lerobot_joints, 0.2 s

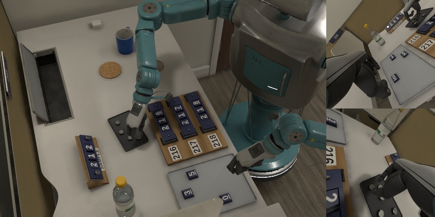R joints 103 44 -97 90 60 -53 48, 666 -216 46, 0 0 -100, 99 17 0, 12, tips 15 28 124, 15 66 125, 7 44 75. L joints 95 49 -67 105 72 -72 24, 600 188 158, 0 0 -100, -87 50 0, 22, tips 16 -21 107, 16 -73 108, 7 -44 74. Torso joints 153. Base. Camera 1214 386 1228, -46 -40 -79, -66 75 0
{"right_j1.pos": 102.7, "right_j2.pos": 43.7, "right_j3.pos": -97.4, "right_j4.pos": 90.0, "right_j5.pos": 60.3, "right_j6.pos": -52.5, "right_j7.pos": 48.3, "right_grip.pos": 12, "right_thumb_x.pos": 14.8, "right_thumb_y.pos": 27.8, "right_thumb_z.pos": 124.5, "right_index_x.pos": 15.4, "right_index_y.pos": 65.6, "right_index_z.pos": 125.4, "right_middle_x.pos": 6.5, "right_middle_y.pos": 43.8, "right_middle_z.pos": 74.7, "left_j1.pos": 95.1, "left_j2.pos": 49.3, "left_j3.pos": -66.7, "left_j4.pos": 105.0, "left_j5.pos": 71.6, "left_j6.pos": -72.0, "left_j7.pos": 24.3, "left_grip.pos": 23, "left_thumb_x.pos": 16.2, "left_thumb_y.pos": -20.7, "left_thumb_z.pos": 107.0, "left_index_x.pos": 16.5, "left_index_y.pos": -72.6, "left_index_z.pos": 107.9, "left_middle_x.pos": 6.6, "left_middle_y.pos": -43.6, "left_middle_z.pos": 74.0, "t1.pos": 152.8, "forward.pos": 0.0, "left.pos": 0.0, "turn_left.pos": 0.0}

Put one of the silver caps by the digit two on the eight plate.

{"right_j1.pos": 101.9, "right_j2.pos": 43.5, "right_j3.pos": -97.5, "right_j4.pos": 89.6, "right_j5.pos": 59.6, "right_j6.pos": -51.8, "right_j7.pos": 48.5, "right_grip.pos": 13, "right_thumb_x.pos": 14.9, "right_thumb_y.pos": 27.3, "right_thumb_z.pos": 124.6, "right_index_x.pos": 15.2, "right_index_y.pos": 66.0, "right_index_z.pos": 125.5, "right_middle_x.pos": 6.5, "right_middle_y.pos": 43.8, "right_middle_z.pos": 74.8, "left_j1.pos": 95.1, "left_j2.pos": 49.3, "left_j3.pos": -66.7, "left_j4.pos": 105.0, "left_j5.pos": 71.6, "left_j6.pos": -72.0, "left_j7.pos": 24.3, "left_grip.pos": 23, "left_thumb_x.pos": 16.3, "left_thumb_y.pos": -20.8, "left_thumb_z.pos": 107.0, "left_index_x.pos": 16.2, "left_index_y.pos": -71.7, "left_index_z.pos": 107.8, "left_middle_x.pos": 6.6, "left_middle_y.pos": -43.6, "left_middle_z.pos": 73.3, "t1.pos": 152.8, "forward.pos": -0.1, "left.pos": 0.2, "turn_left.pos": 0.0}
